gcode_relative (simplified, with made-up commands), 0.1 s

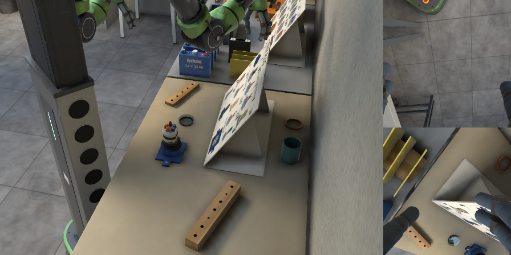R 591 -79 1099, -7 -18 -98, -7 -98 18, 68, tips 0 -43 145, 12 42 147, -12 42 147. L 273 421 1042, 0 0 -100, -51 86 0, 126, tips 0 75 145, 12 -74 147, -12 -74 147. Base. Camera -399 -1091 1802, 44 63 -64, 82 -57 0

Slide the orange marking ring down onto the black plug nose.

T1 G91 G1 X18.4 Y-8.6 Z-3.9 A-0.6 B0.5 C6.8 S68.0
